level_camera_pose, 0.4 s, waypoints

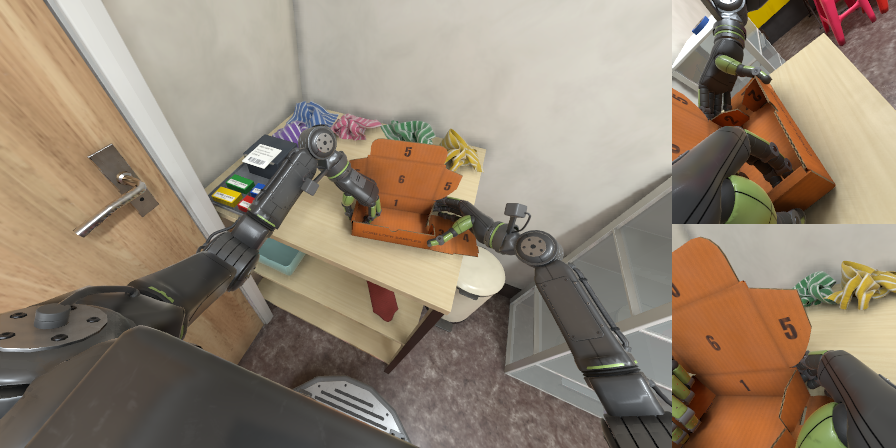R 232 494 407, -84 50 20, 23 0 97, 96, tips 15 -21 117, 21 111 120, 4 107 125, -12 110 120, -28 102 103. L 60 511 429, 2 100 3, -95 1 30, 21, tips 15 -27 125, 24 -63 125, 7 -63 125, -10 -40 62, -21 -39 58. Base. Camera 1334, 0 78 63, 100 0 0
R558624352416550520523500597096t500500500i500500500m500500500r500500500l500500500 L515628357502600503405501530021t500500500i500500500m500500500r500500500l500500500 B500500500

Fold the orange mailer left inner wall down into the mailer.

Rt500506502i500494503m500493501l500498500 L515628357502600503405501530006t500496499i500501500m500501500r500500502l500500499
